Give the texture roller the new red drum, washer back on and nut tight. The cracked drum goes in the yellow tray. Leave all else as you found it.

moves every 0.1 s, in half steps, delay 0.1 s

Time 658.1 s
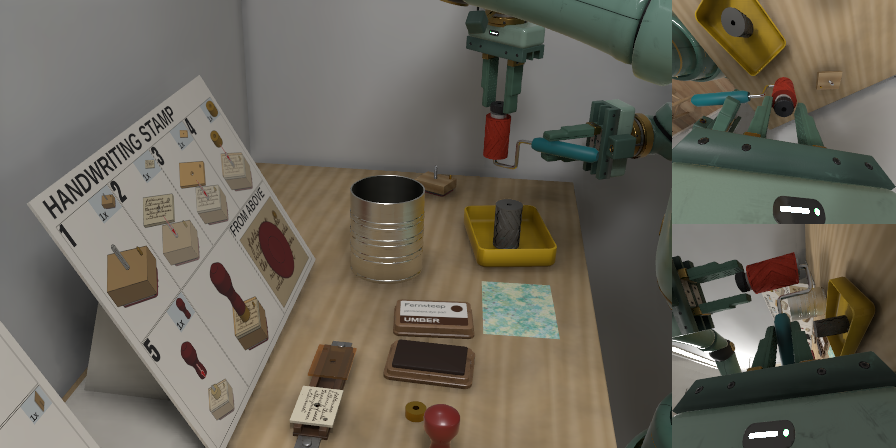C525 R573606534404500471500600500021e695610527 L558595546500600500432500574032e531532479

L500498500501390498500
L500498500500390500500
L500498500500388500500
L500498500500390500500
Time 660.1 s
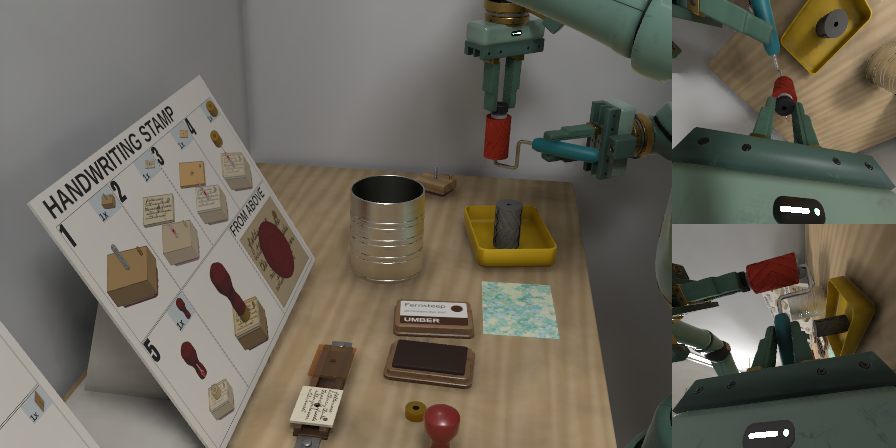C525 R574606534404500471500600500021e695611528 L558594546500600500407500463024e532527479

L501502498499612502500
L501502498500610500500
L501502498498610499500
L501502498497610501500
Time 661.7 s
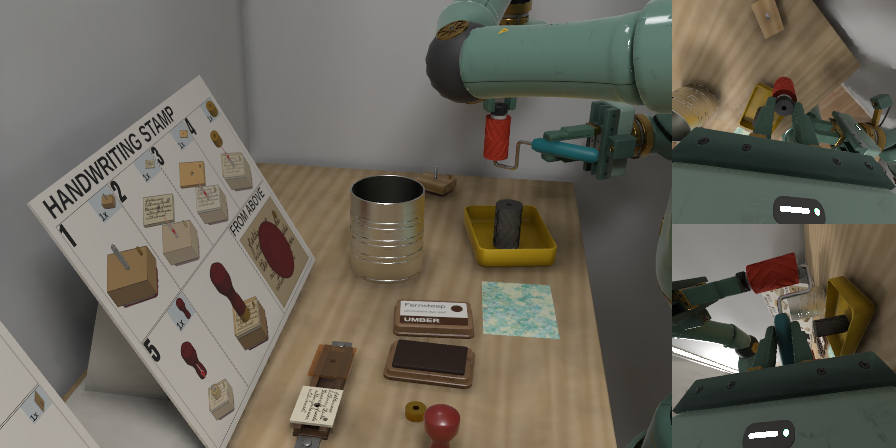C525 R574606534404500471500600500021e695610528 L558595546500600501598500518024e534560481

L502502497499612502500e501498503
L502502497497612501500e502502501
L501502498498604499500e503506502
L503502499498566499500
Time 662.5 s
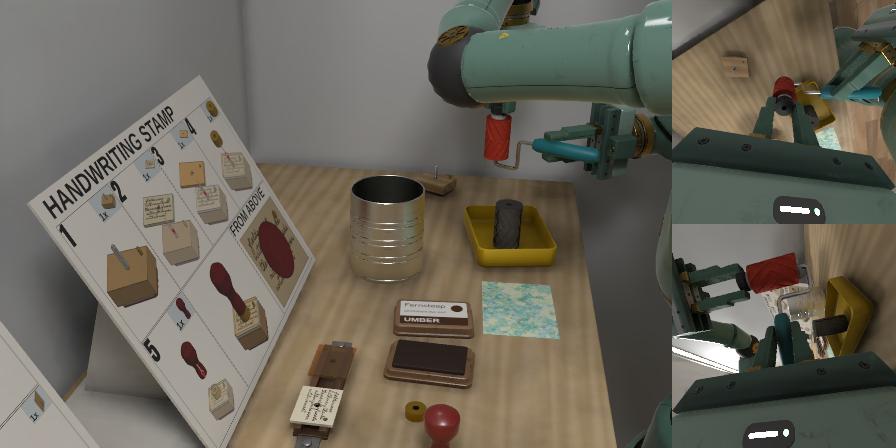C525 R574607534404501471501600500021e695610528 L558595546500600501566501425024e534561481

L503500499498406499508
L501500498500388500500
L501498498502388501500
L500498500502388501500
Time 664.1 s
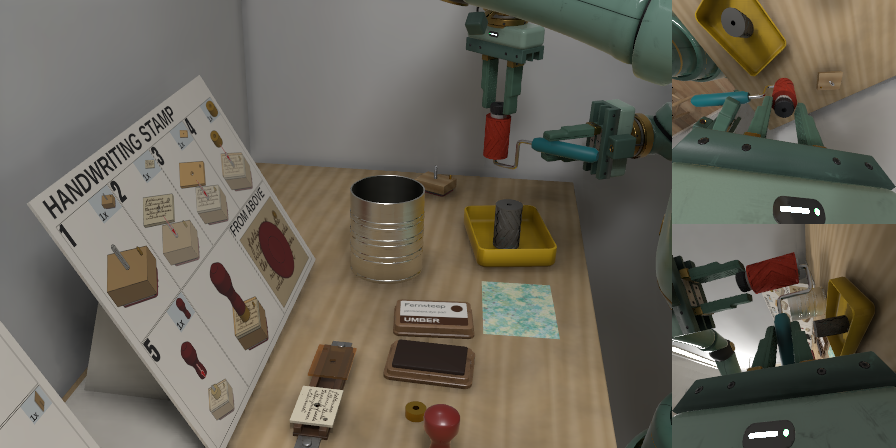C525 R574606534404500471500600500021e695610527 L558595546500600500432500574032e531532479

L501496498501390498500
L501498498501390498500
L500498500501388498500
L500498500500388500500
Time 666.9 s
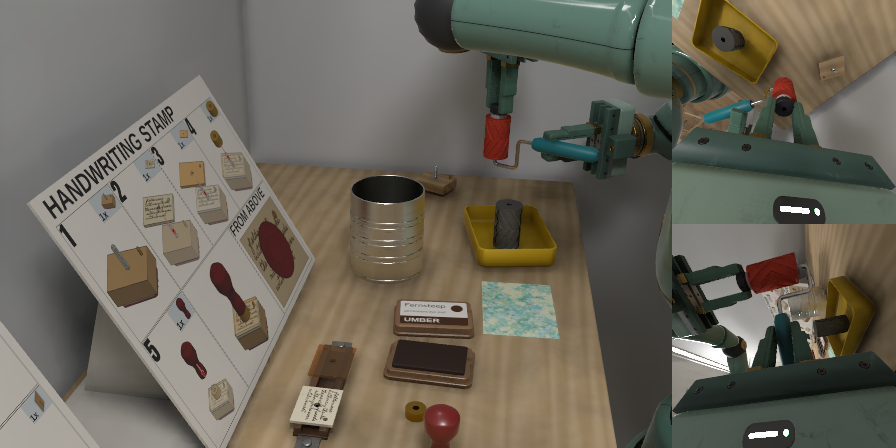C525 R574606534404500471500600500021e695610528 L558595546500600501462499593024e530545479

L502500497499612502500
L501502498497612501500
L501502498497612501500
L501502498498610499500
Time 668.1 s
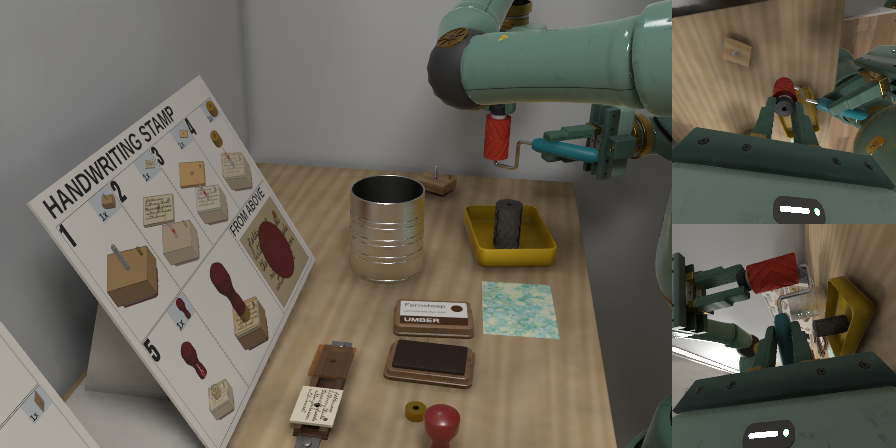C525 R574606534404500471500600500021e695610528 L558595546500600501580501439024e534562481

L503502499497524501500
hold
hold
L502500497500454500514
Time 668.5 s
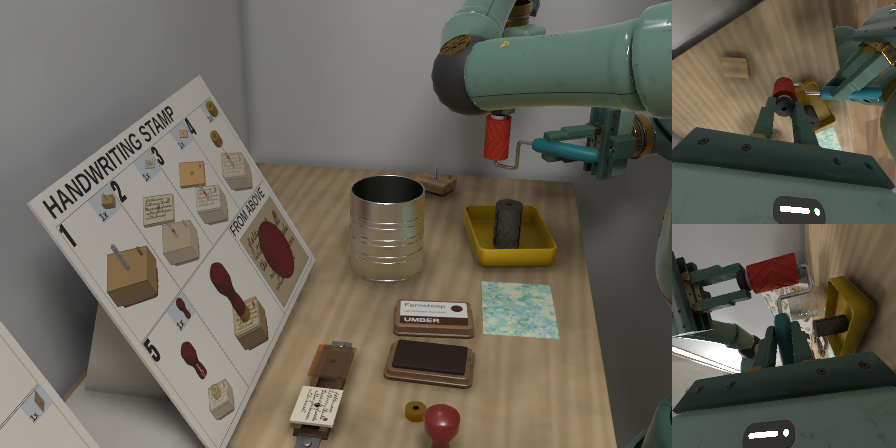C525 R574606534404500471500600500021e695610528 L558595546500600500566500425024e536564481

L501500498500410500508
L501500498500394500500
L500498500500394500500
L500498500500394500500
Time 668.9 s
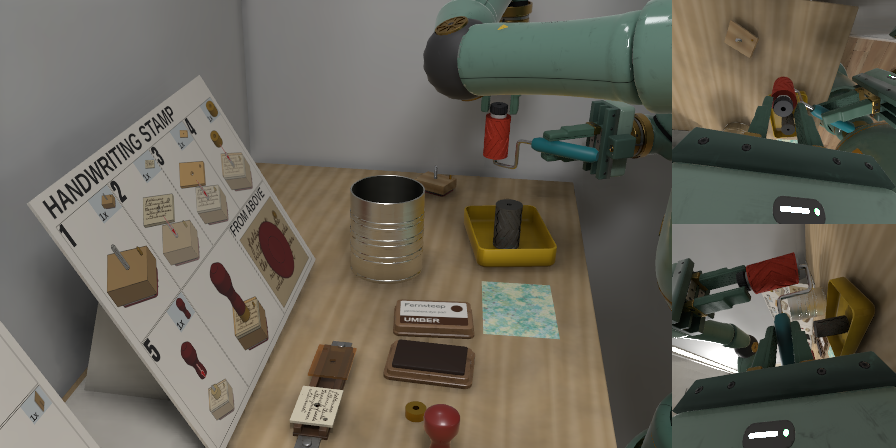C525 R573606534404500471500600500021e695610527 L558595546500600500597500477032e533559480

L500498500500394500500
L501498498500394500500
L501498498500396500500
L500498500500396500500e494470494
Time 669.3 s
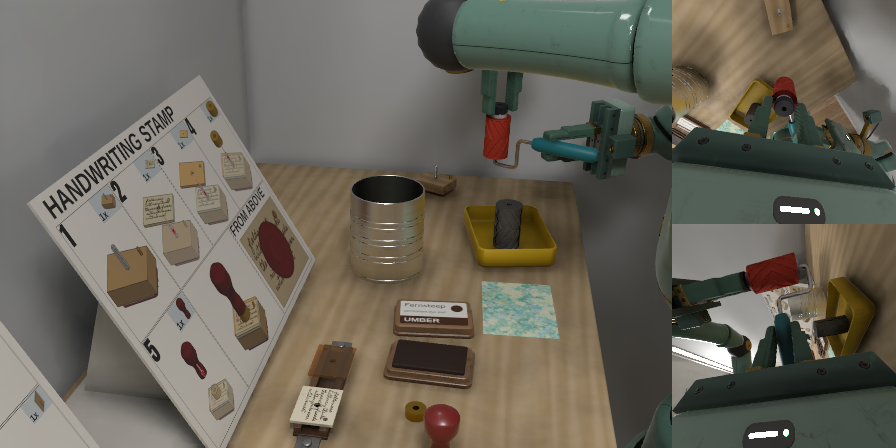C525 R573606534404500471500600500021e695610527 L558595546500600500585500553032e531551480

L500498500502394501500
L500498500502394501500
L500498500500396500500
L500498500501396498500
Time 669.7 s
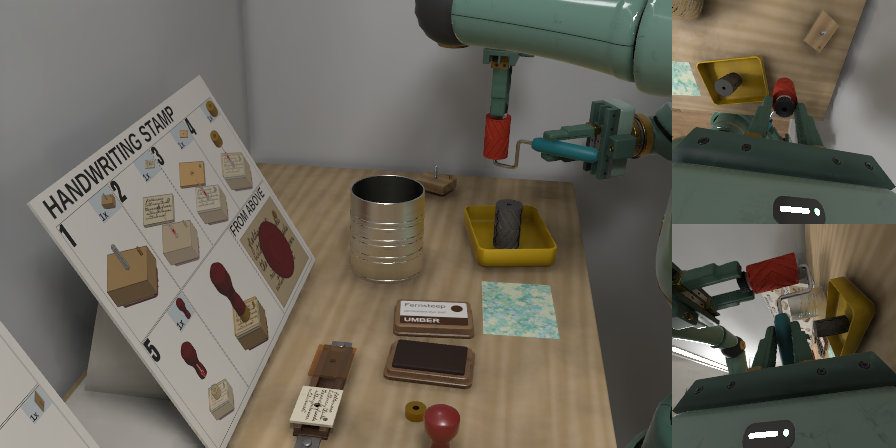C525 R574606534404500471500600500021e695610527 L558595546499600500532500595032e530543479

L500498500501396498500
L501498498500394500500
L501498498500394500500
L500498500500396500500
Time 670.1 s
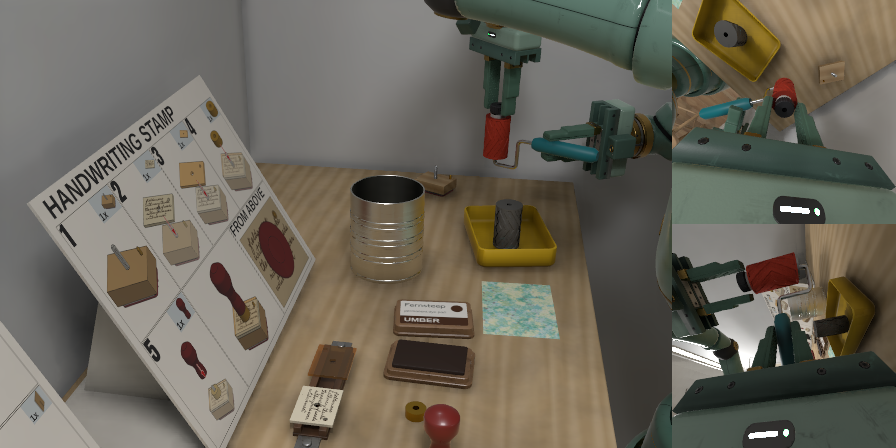C525 R573606534404500471500600500021e695610527 L558595546500600500446500584032e530535479

L500498500501410498468
L500498500500482500500
L501498498500562500500
L501498498500600500500
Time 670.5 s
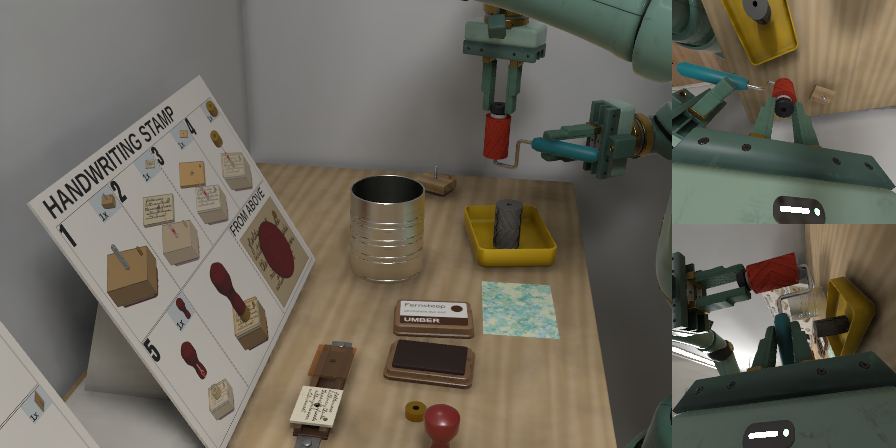C525 R574606534404500471500600500021e695610527 L558595546500600500416500555024e532530479

L501500498500606500500
L501500498498606499500
L501500498498606499500
L501500498498606499500
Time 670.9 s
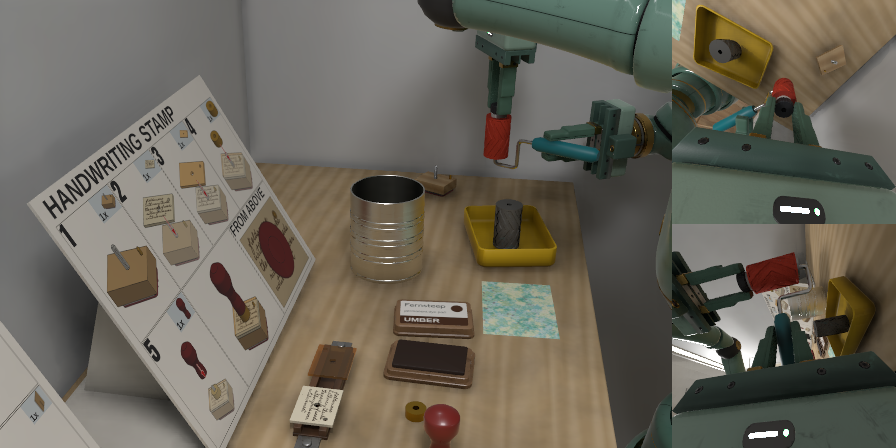C525 R574606534404500471500600500021e695610527 L558595546500600500487500599024e530538479

L501500498498604499500
L503500499498604499500
L503500499498606499500
L502500497498606499500
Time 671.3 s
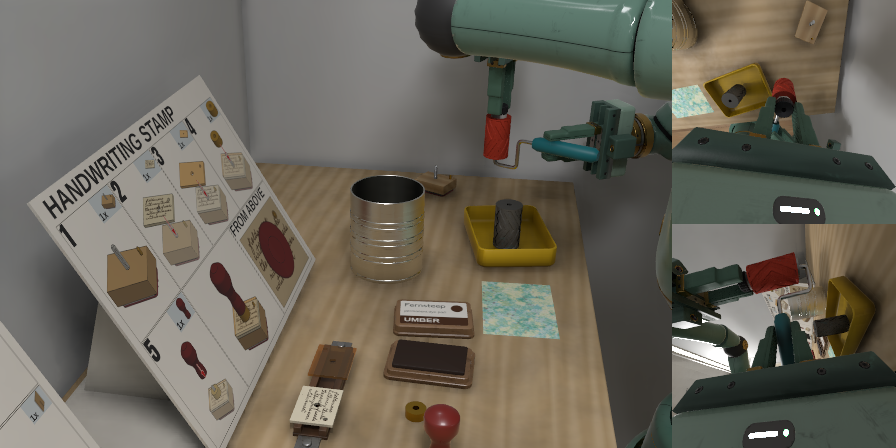C525 R574606534404500471500600500021e695610527 L558595546500600501561500579024e530546479

L502500497498604499500
L502500497498606499500
L503500499498606499500
L503500499500606500500
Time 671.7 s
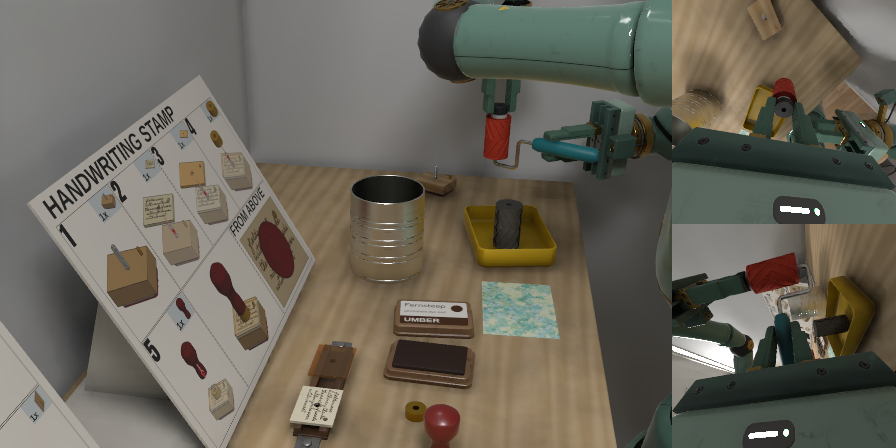C525 R574606534404500470500600500021e695610528 L558595546500600501598500522024e531553480

L502500497500606500500
L502500497500606500500e516540506
L503500499498600499500
L504500501498566499500
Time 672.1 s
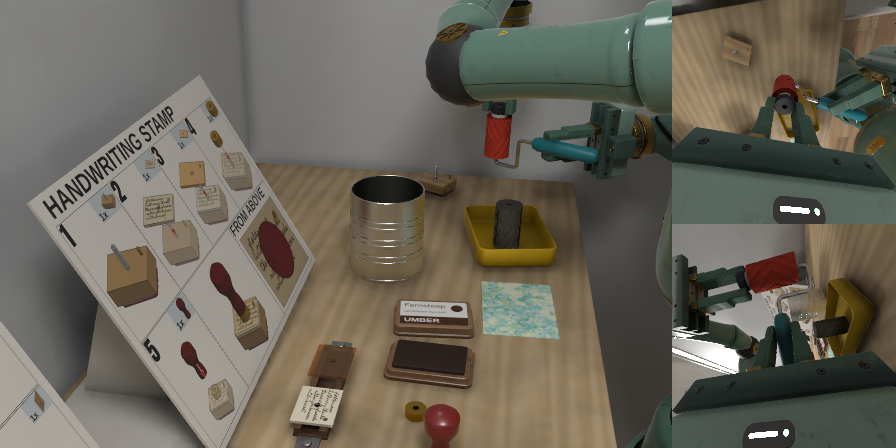C525 R574606534404500472500600500021e695610526 L558595546499600501580501440025e534561481

hold
L504500498
hold
L504500498501500498521
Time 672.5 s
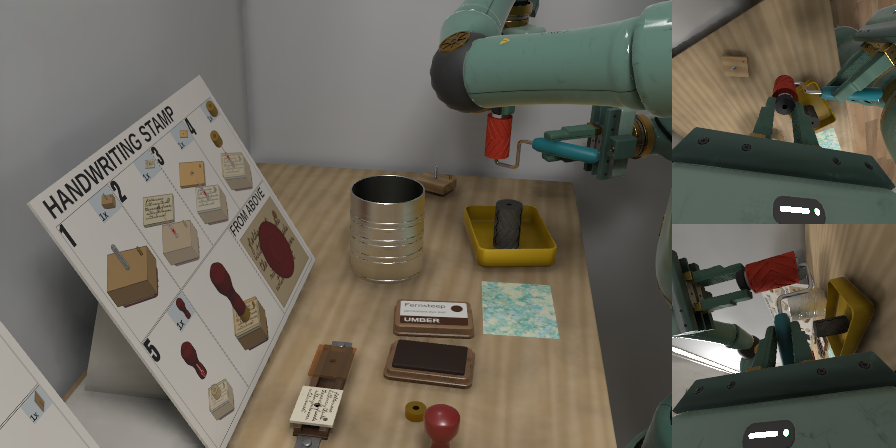C525 R574606534404500472500600500021e695610527 L558595546499600500567501426024e535563481

hold
L503500499498500499500
hold
L500494500
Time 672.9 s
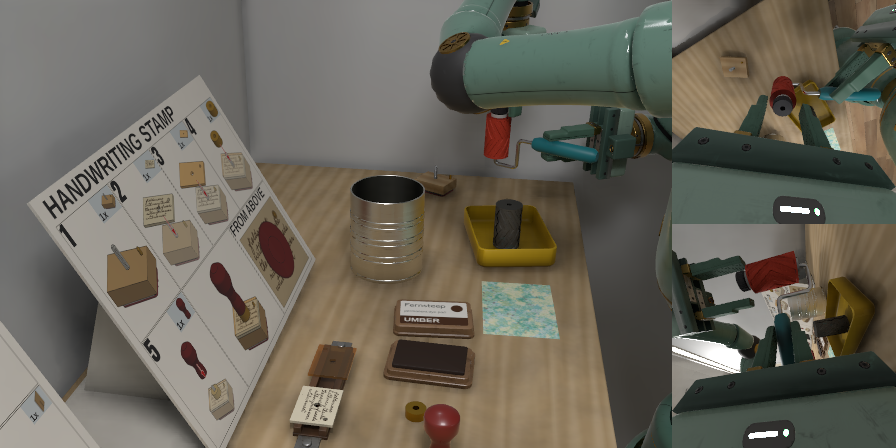C525 R573606534404500471500600500021e695610527 L558595546500600500566500425045e535563481

L499468497
L498442492504496501500
L489442473512488501500
L478456450520478499500
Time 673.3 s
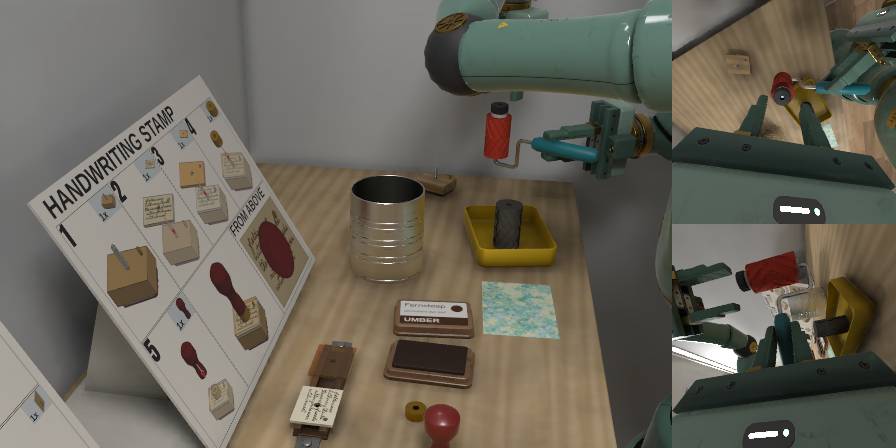C525 R574606534404500471500600500021e695610527 L558587545500600503568502427045e533558481

L473470436526474498500
R494498498 L472478434527472499500
R472500496509498497500 L473482436524472499500e456522418
R442502493519496493500 L471482435524472499500e463522418
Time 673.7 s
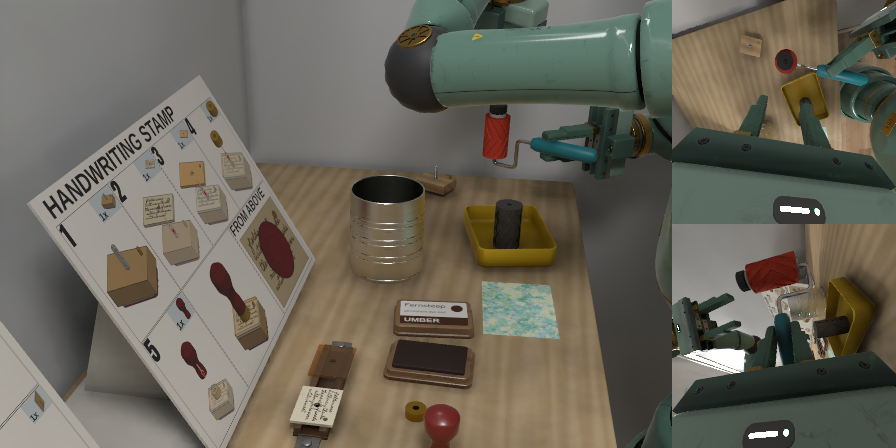C525 R573606534404500471500600500021e694611528 L553582533499598519579513440045e521558466

R416504492527494489500e408542523 L469480434526472498500e468520414
R403504491532494488500e385542518 L471482435526474498500
R400504491535494487500e378534518 L474482442522476500500
R403504494536494485500e379522520 L479486452517478499500
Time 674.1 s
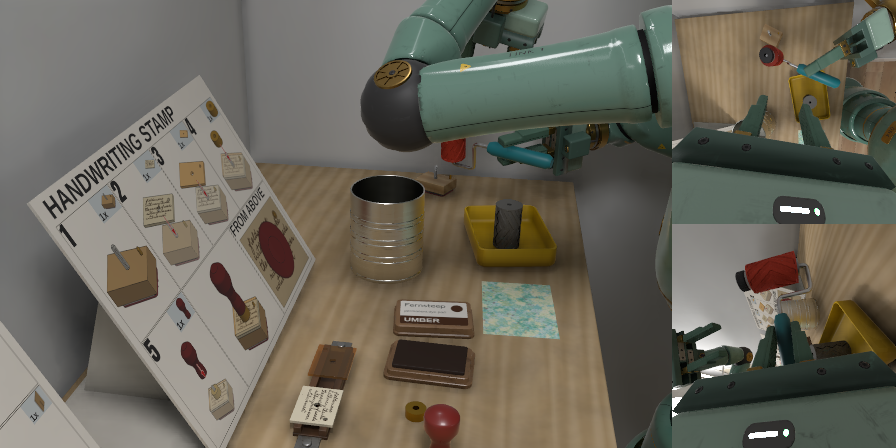C525 R554608532407515468508597522021e676618533 L546577518493592539590523463045e514563448

R407504499534494484500e381510524 L484490466513484499500
R412504499533492486500e387500526 L490494479508490498500
R413504500535492487500e391490526 L495496489
R417504502535492487500e396482527
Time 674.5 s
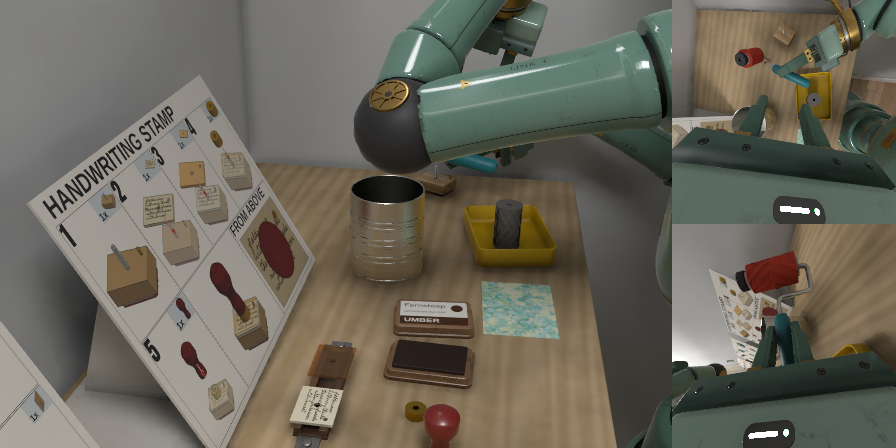C525 R536609531410531468515589543021e651621538 L543575512489588546593525474045e512565437

R422504506534490489500e404476525
R423504507534490489500e407470525
R428504507534490489500e412464524
R434504509534490489500e419460521
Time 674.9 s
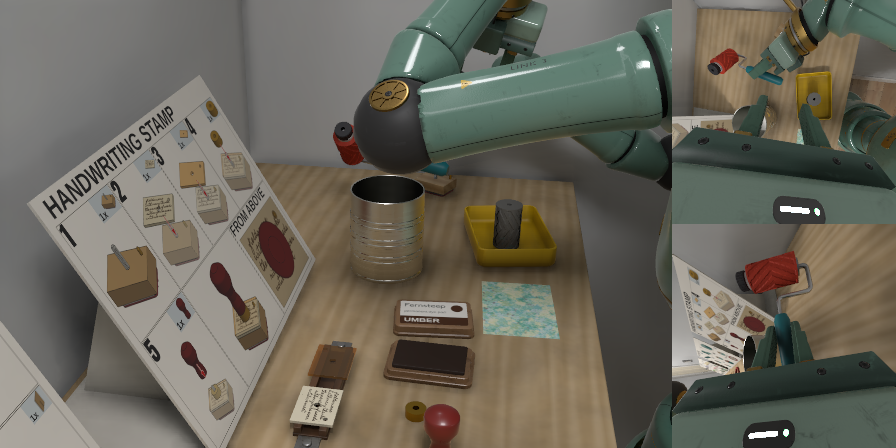C525 R516611533417549472519571567021e629616544 L542575511489588546594525475045e512564437

R438504514534490489500e426458518
R441502516534490489500e428454515
R445504518534488489500e433452513
R448504521535488490500
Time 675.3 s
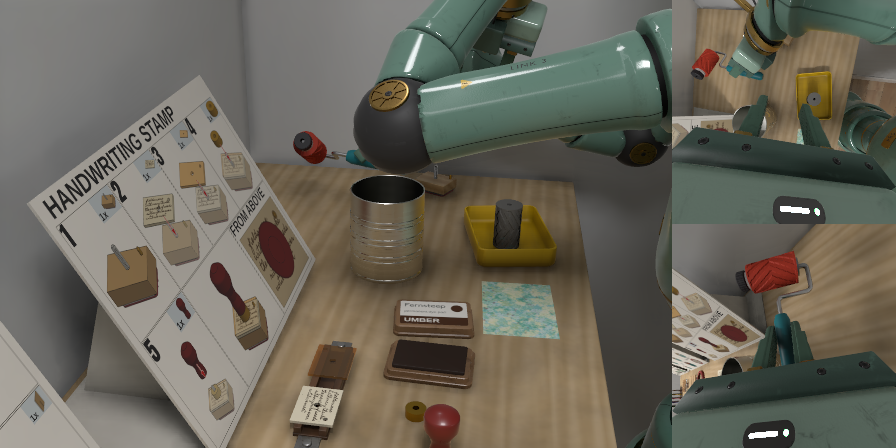C525 R503612536424562480519551584021e613607548 L542575511489588546594525475045e512564437

R454504522535488490500
R457502525534488492500
R464502529534488492500
R467504531533488493500
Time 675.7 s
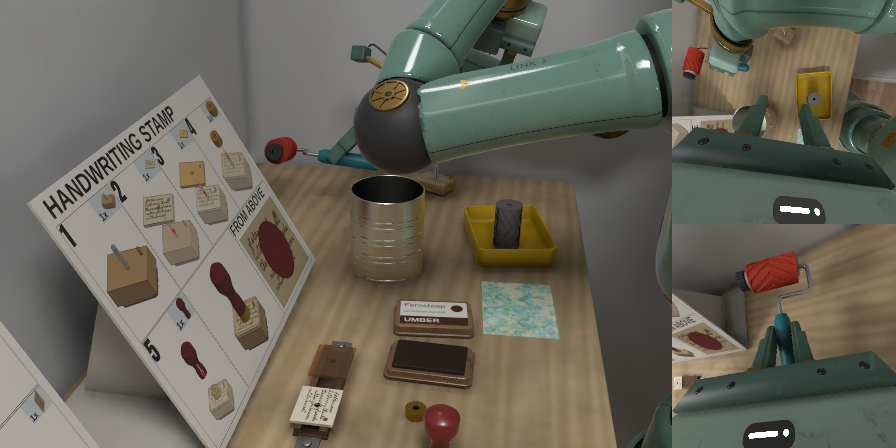C525 R494613540431571489514529595021e601596551 L542575511489588546594525475045e512564437

R469512532533488493500
R471526533533490493500
R473552523522492496500
R475574509
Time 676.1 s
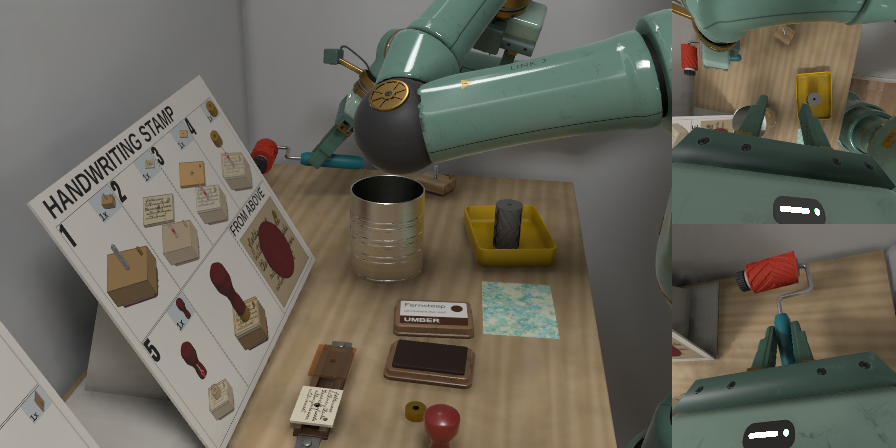C525 R487617547436577501507504600021e593587551 L542575511489588546594525475045e512564437

R481572504
R486558500502500501500
R494540498
R498526499
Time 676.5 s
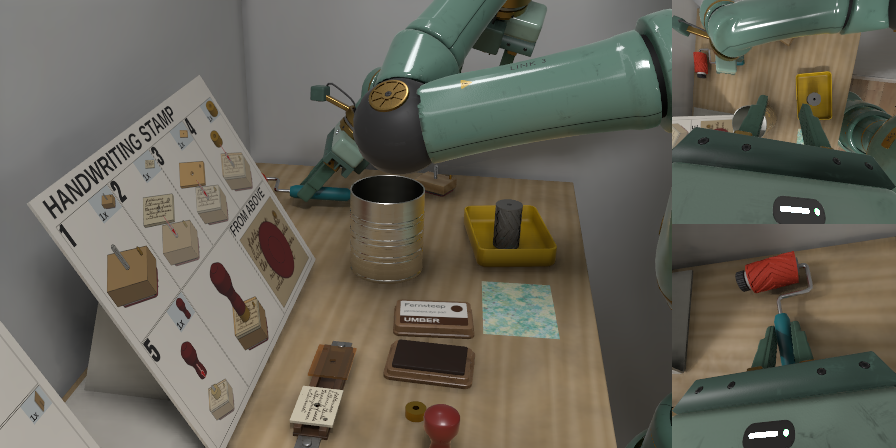C525 R482632549436577503505500600021e589583547 L542575511489588546594524475045e512564437

R502516501
hold
hold
R501500498499500502534
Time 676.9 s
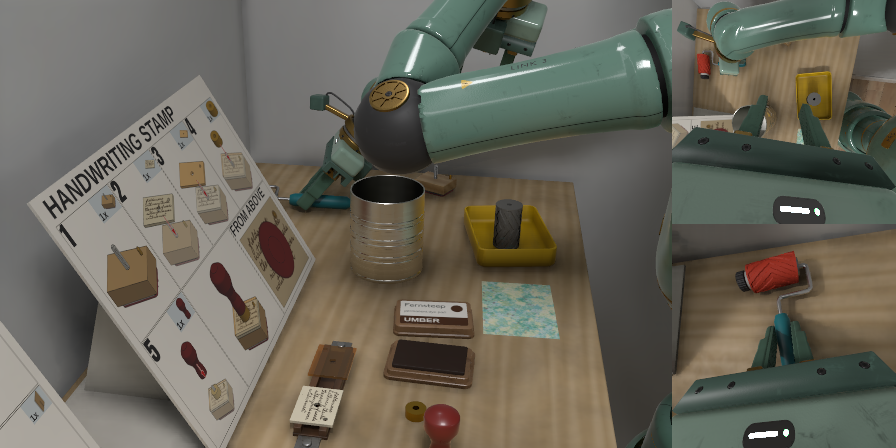C525 R482635549436577504505500600021e588583546 L542575511489588546594524475045e512564437

hold
hold
R500500500500500500500
R500498500
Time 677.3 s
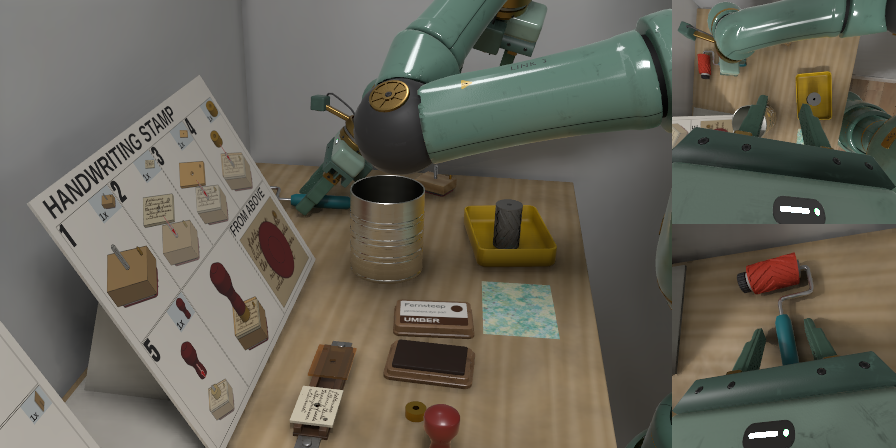C525 R482635549436577503505500600055e589583546 L542575511489588546594524475045e512564437

R504482498
R508458498
R513436499
R515418496
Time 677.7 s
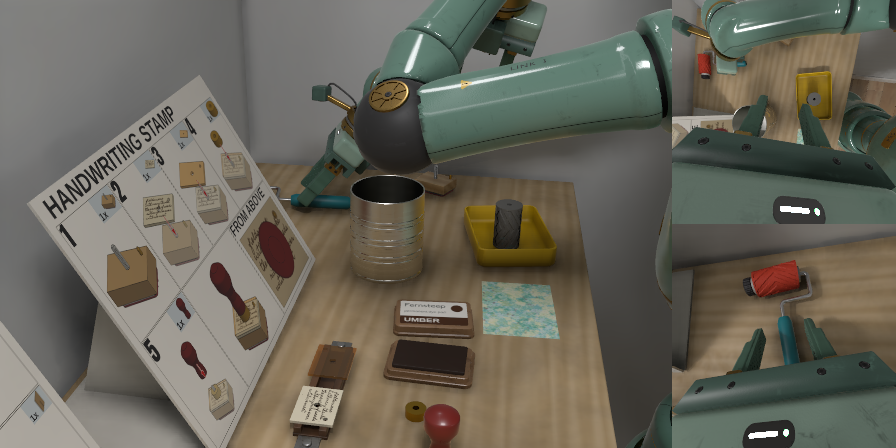C525 R482631549436577503505500600055e590584548 L542575511489588546594524475045e512564437

R518414495
R517414492e502500508
R516424494
R514438493
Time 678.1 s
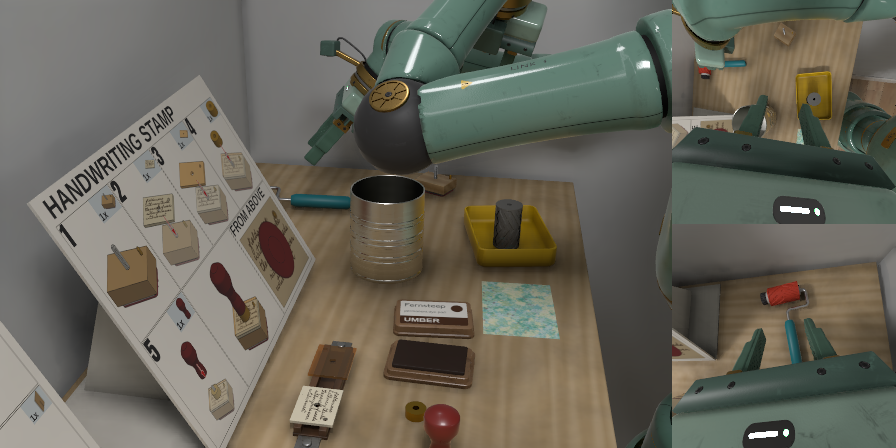C525 R486612547436577503505500600055e592585551 L542575511489588546594524475045e512565437

R509454497
R505468496
R504482498
hold
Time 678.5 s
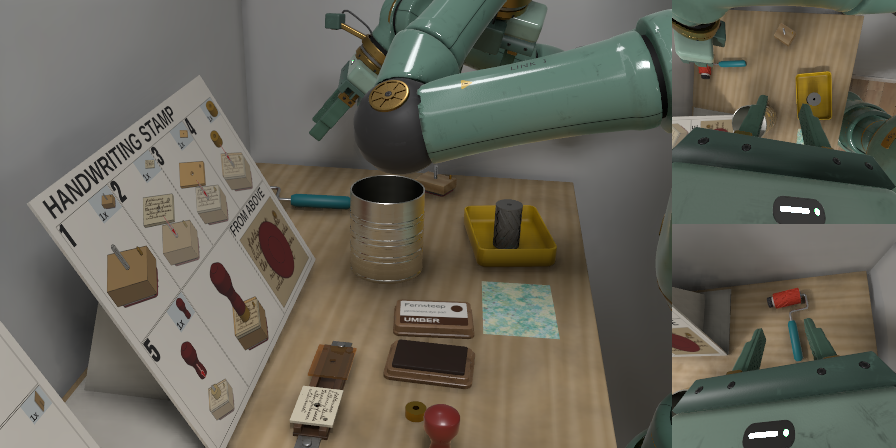C525 R488603547436577503505500600055e591584552 L542575511489588546594524475045e512564437

hold
hold
hold
hold
